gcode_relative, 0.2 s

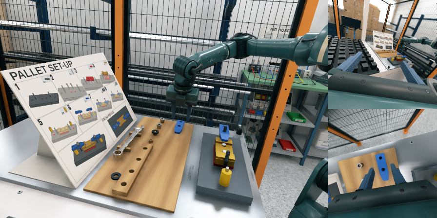R 328 -532 64, -20 -23 -95, -75 67 0, 46. L 439 278 287, 31 -95 -7, -95 -31 3, 110. Base. Camera 751 78 376, -46 -81 -37, -88 46 8

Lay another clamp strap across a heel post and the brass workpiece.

T1 G91 G1 X0.5 Y-1.3 Z-4.4
